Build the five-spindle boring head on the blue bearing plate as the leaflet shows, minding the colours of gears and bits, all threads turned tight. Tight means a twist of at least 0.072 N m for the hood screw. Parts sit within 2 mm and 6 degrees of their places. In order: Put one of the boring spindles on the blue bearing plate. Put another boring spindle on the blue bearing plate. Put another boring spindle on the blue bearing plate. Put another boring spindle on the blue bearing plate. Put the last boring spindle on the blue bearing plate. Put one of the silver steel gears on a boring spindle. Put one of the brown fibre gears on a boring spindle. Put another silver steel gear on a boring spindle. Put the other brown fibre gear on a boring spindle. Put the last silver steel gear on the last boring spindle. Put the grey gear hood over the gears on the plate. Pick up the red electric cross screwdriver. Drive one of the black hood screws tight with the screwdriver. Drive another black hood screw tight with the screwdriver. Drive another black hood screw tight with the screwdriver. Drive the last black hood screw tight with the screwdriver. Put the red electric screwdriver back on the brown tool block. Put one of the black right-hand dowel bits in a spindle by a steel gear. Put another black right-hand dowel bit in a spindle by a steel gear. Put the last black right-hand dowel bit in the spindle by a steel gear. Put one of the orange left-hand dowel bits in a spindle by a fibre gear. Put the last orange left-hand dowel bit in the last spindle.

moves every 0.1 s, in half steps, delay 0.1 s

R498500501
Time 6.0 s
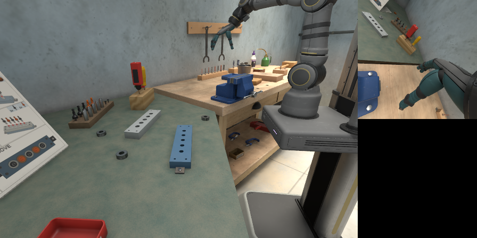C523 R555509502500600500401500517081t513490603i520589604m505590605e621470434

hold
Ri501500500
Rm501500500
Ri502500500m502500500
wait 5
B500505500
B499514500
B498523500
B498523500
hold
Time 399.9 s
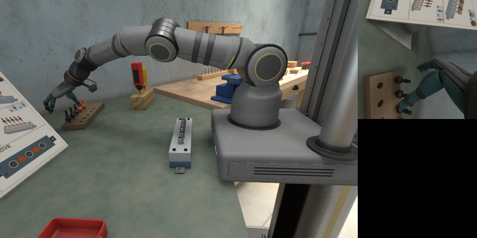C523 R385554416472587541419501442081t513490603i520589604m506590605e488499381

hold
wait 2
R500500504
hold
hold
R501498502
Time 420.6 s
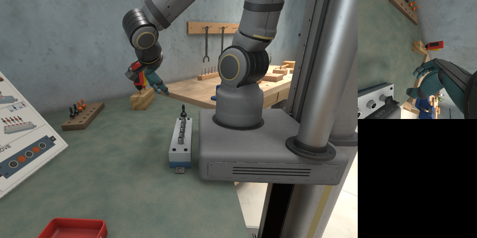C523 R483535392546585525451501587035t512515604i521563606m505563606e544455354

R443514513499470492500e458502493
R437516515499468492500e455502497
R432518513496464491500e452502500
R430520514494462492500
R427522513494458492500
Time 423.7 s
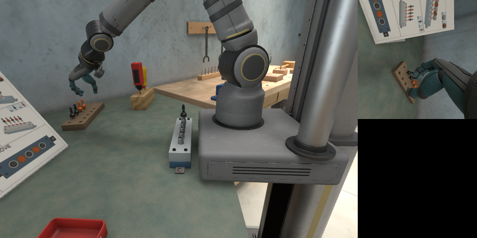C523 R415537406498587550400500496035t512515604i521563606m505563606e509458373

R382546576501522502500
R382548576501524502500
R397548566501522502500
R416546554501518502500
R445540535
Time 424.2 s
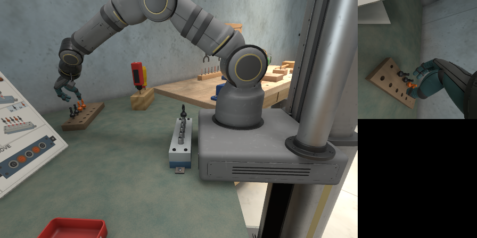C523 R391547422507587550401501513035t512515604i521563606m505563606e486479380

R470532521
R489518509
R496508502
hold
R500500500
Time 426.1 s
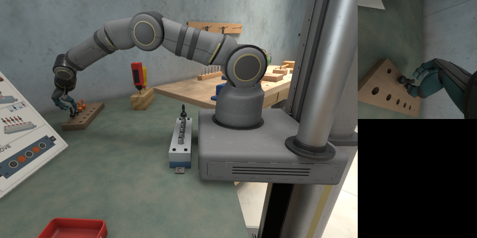C523 R384558426508586550401500517029t513519604i520560605m505561605e479493383

R500542500t500499500m501500500
R500522500i500501500m500501500
Rm500499500
hold
hold
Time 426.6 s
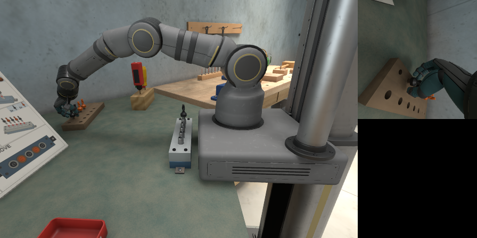C523 R384565425508586550401500517030t512518604i520561605m505560605e478496382

Rt500502500i500498500m500498500
Rt500504500i500496500m500495500
Ri500496500
Rt500504500i500496500m500495500
Rt500503500i500496500m500495500
Rt500503500i500496500m500495500
Rt500503500i500496500m500495500
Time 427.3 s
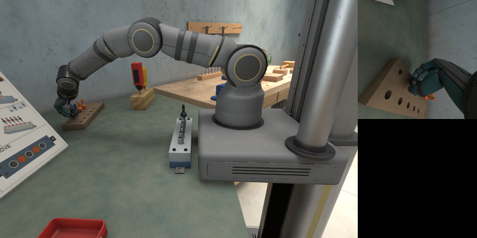C523 R384565425508586550401500517019t513523604i520556605m505554605e478496382

Rt500499500m500501500
Rt500503500i500499500m500498499
Rt501507498i499497499m500496498
Rt501505499i500499499m500497499
Rt500506499i500497499m500496499
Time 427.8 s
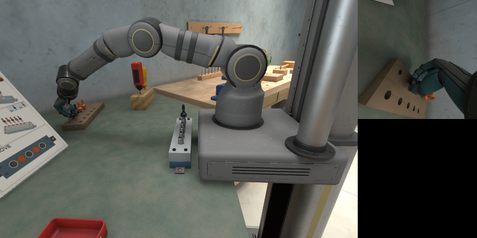C523 R384565425508586550401500517016t513524604i520554606m505552605e478496382

Rt500505499
hold
hold
R501496502
R501492502m500496498
R501486502t500506498i499496499
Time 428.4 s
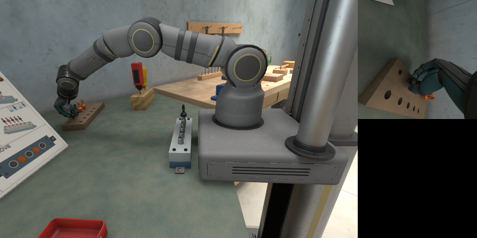C523 R384565425508586550401500517015t513525604i520553605m506552606e478496382

R500482500
R500476500
R500472500
R501468502t500508498
R504466500m499496498
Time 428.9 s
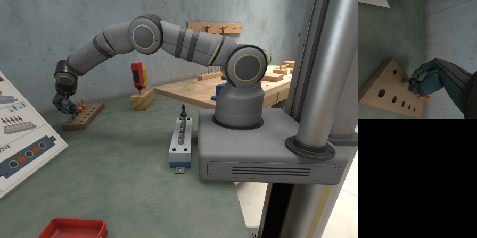C523 R384561425508586550401500517015t513524604i520553605m506551605e478494382

R515464494498502501500t501508498
R531464485500506500500
R558468472500516500500m500496499
R584474461500530500500
R608480451499538498500
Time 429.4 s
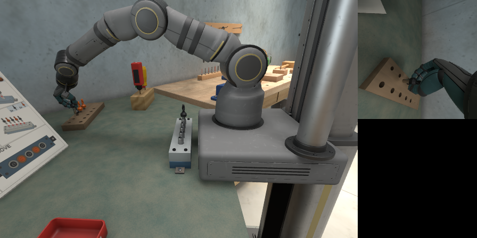C523 R390553422511586549403499522015t513525604i520553605m505551605e482486379

R622482445499542498500
R630486442499542498500
R631486440500542500500e568440444
R631488440500544500500
R632486442499544498500
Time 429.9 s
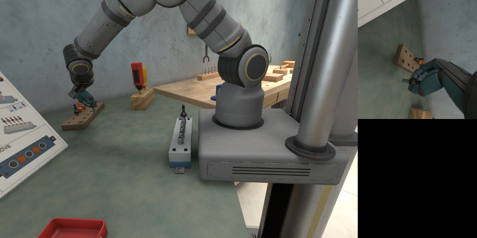C523 R417550410524587543414499551015t513525604i520553605m505551605e494470363

R632488442501544497500
R630486442501542497500
R630488442501542497500
R630486442499542498500
R632488442499544498500
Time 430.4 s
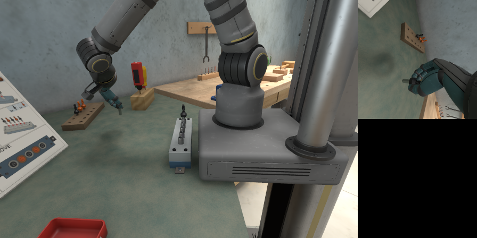C523 R444548397535587534432499573015t513525604i520553605m505551605e511460358

R632486442499544498500
R632486442498542496500
R631486444498542496500
R629488445501542497500t499508498
R623488447501542497500
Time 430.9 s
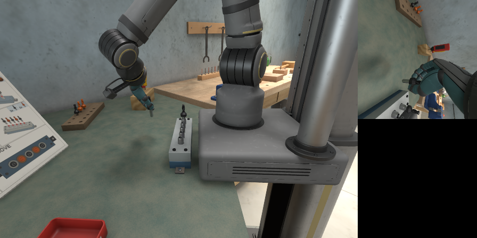C523 R476545383545587519460500592015t513525604i520553605m505551605e525453365

R608494453501538497500
R590502461498532496500
R558512474499522498500
R533516484
R513512495
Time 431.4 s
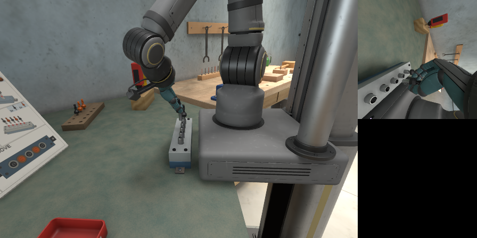C523 R497545373548587509483500599015t512525604i520553605m505551605e533451372

hold
R500500500499500498500
hold
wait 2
R499500503
hold
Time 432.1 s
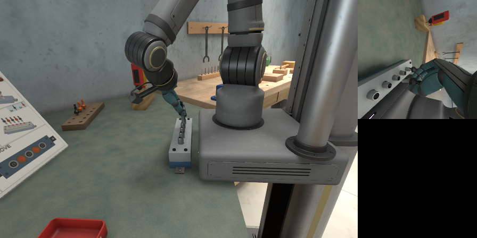C523 R498546373549587508484500599015t512525604i520553605m505551605e532451371

hold
hold
hold
R498500501
R496500502
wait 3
R492504501
R486508502t501508498m500495498
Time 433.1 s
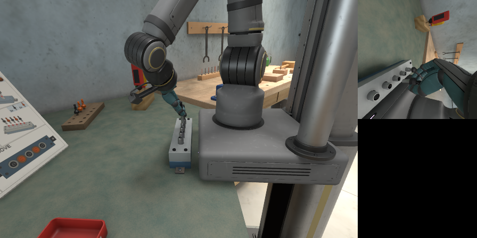C523 R498546373549587508484500599015t512525604i520553605m505551605e532451371

R486512502
R494512500
R502512504
R506512508
R506510510
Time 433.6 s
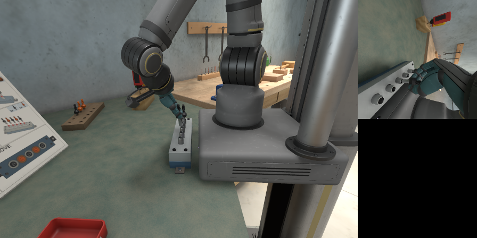C523 R496549373549587508484500599015t513525604i520553605m506551605e530452368

R506508510
R502508506
R502508504
R498508501
R498506501
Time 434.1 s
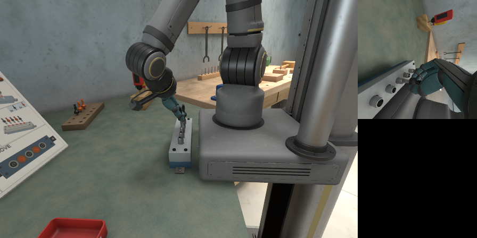C523 R497551374549587508484500599015t513525604i520553605m506551605e529452367

hold
hold
R498500501
hold
hold
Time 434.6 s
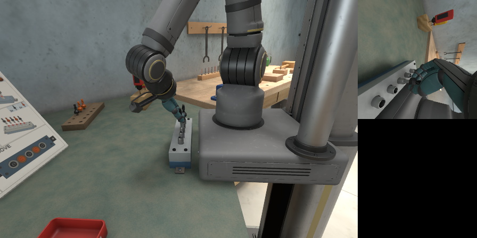C523 R497552374549587508484500599015t513525604i520553605m506551605e529452366

hold
R501504502
R501510502
R502514504
R502514504
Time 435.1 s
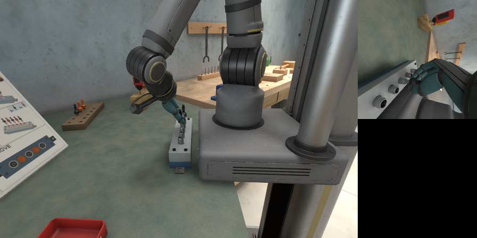C523 R497553374549587508484500599015t513525604i520553605m506551605e528452366

hold
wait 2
Rt501506499m500496499
Rt500502500i500499500m500499500
Rt500499500i500501500m500501500
Rt500499500i500502500
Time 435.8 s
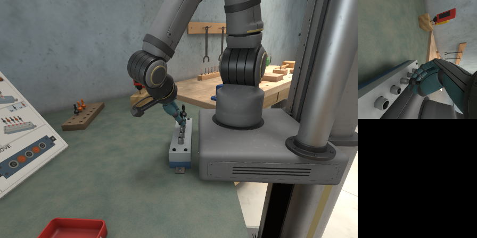C523 R497555374549587508484500599016t513524604i520553605m506551606e527453365

Rt500498500i500502500m500502500
Rt500498500i500503500m500503500
Rt500495500i500506500m500507500
Rt500493500i500507500m500510499
Rt500495500i500506500
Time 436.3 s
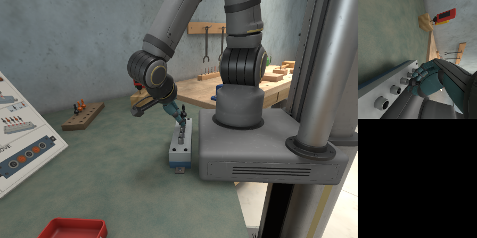C523 R497555374549587508484500599025t513520604i520558605m506557606e528453365

Rm500504500
hold
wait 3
R500490500
R499476503
R493448505
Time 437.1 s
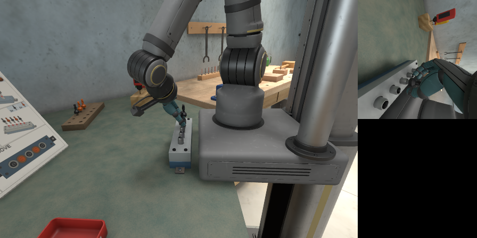C523 R497554374549587508484500599034t513516604i520563605m506563606e528453365

R483430511500498500500
R450428527499486503500
R417444545495472504500
R386470560494462507500
R372492568494458507500
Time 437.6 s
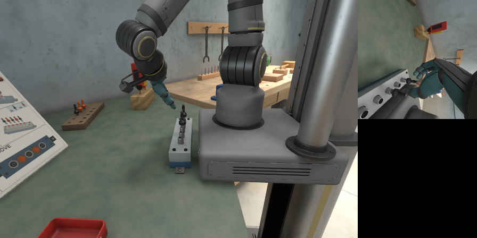C523 R488541379547588511474502597034t513516604i520563605m506563606e533451374

R367508572496458506500
R366512574496458506500
R366514574495458509500e441518457
R366512574493456509500
R364512573493456509500
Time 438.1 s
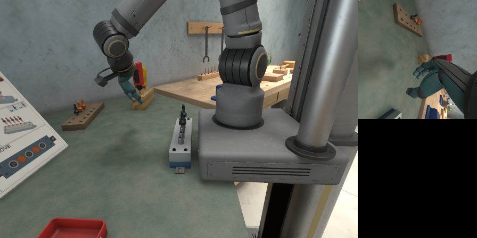C523 R459542395538590520446504584034t513516604i520563605m506563606e523453367

R364512573493456509500
R364514573495458509500
R366514574495456509500
R366514574493456509500
R366514574494456511500
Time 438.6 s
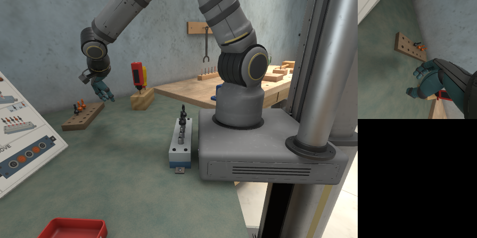C523 R432545409528593525424505565034t513516604i520563605m506563606e506461364

R364514575494458511500
R366514574493458509500
R366514574493458509500
R372514572493458509500
R388518563493462509500
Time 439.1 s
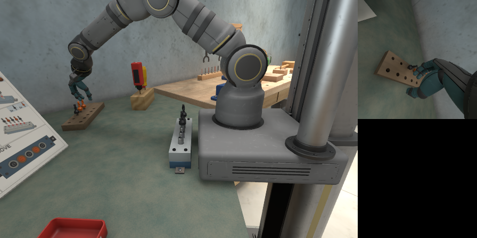C523 R399548427513595527406503535034t513516604i520563605m506563606e490474381

R409522552493468509500
R440526538496478506500
R464526523498490505500
R485518511
hold
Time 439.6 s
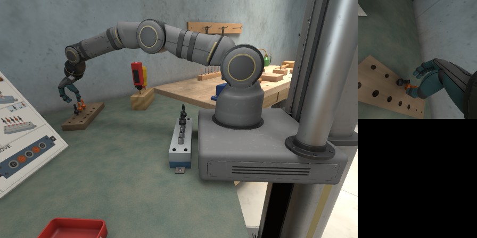C523 R383553436505596526402500518034t513516604i520563605m506563606e481496396

hold
R500500500
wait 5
R502500499
hold
hold
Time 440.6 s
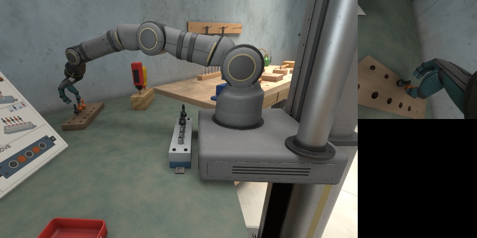C523 R383553436504597526402500518034t513516604i520563605m506563606e481497397

hold
R501510502t500502500i500498500m500498500
R501524502t500505499m499497499
R501544502t500502500m500498500
R500554500m500499500
R500550500
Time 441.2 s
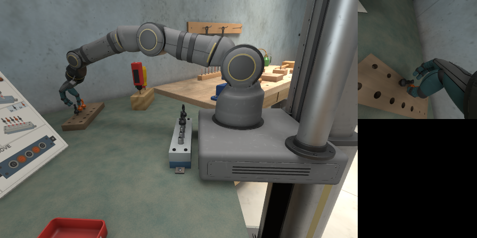C523 R383556436504597526402500518030t513519604i520561605m505561605e480498397

R500540500
R501522502
hold
hold
hold
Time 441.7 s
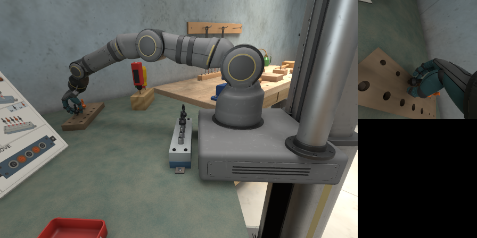C523 R383565436504597526402500518030t513518604i520561605m506561605e479502397

Rt500502500i500498500m500497500
Rt500504500i500495500m500495500
Rt500504500m500495500
Rt500504500i500495500m500495500
Rt500504500i500495500m500495500
Rt500504500i500495500m500494500
